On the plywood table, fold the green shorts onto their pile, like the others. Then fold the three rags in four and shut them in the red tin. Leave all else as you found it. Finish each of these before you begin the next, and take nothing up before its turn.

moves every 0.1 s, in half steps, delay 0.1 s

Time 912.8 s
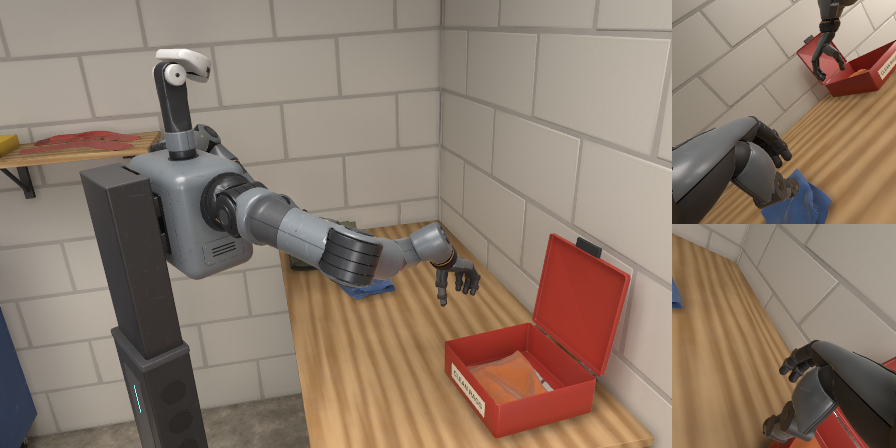C522 R561672544503600503570496571062t517507624i527586625m506586625r484586621e500599451 L490669616537593497407537510025t517474623i525433624m506433624r486433621e384589661

R464506551500476500500 L483490541500516502500
R467502553500476500500 L485486542500516502500
R467506553500478500500 L485490542500516502500
R466504551502478500500 L484490545500516500500
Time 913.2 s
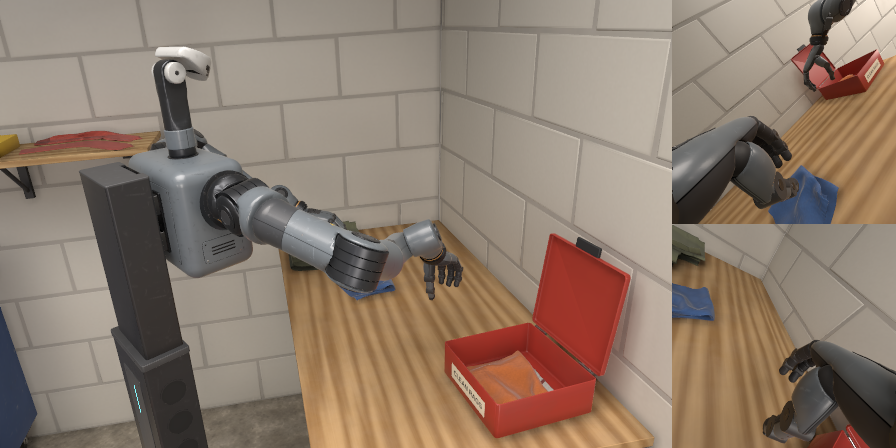C522 R554673555502600503557496582062t517507624i527586625m506586625r484586621e503604455 L486667625535594493409535521025t517474623i525433624m506433624r486433621e372594661

R466504549502476500500 L484488543500516500500
R466502551500476500500 L484488543500516500500
R468502551500478500500 L487486542500516500500
R468504551502478500500 L487488542500516502500
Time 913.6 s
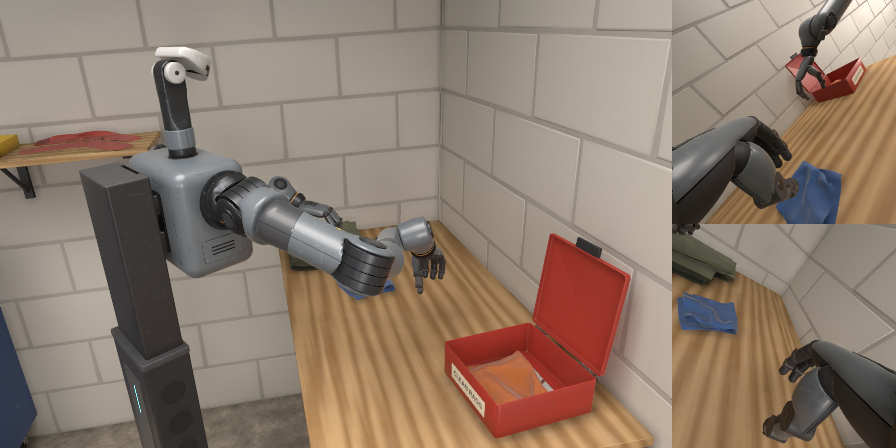C522 R547674566502600504541496591062t517507624i527586625m506586625r484586621e506608461 L482665634533594489412535532025t517474623i525433624m506433624r486433621e364602658

R466506549502478500500 L487488540500516500500
R468506549500478500500 L487488538500516500500
R468510549500478500500 L487494536498514500500
R468516551500480500500 L490498532500512500500
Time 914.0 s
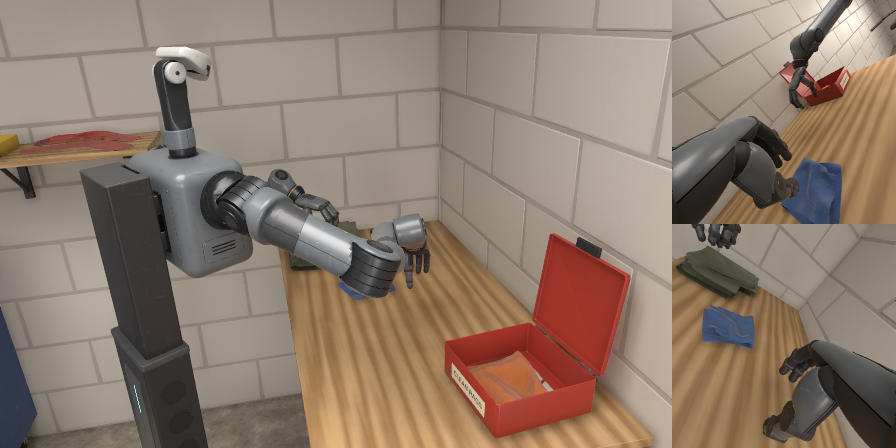C522 R540675577501600505526495597062t517507624i527586625m506586625r484586621e509613468 L480662643531594485416534543025t517474623i525433624m506433624r486433621e362603658

R470518548500482500500 L492500529500510500500
R472518548500482500500 L494500527500510502500
R472520548500482500500 L494500527500510502500
R470520548500482500500 L492500529500510500500
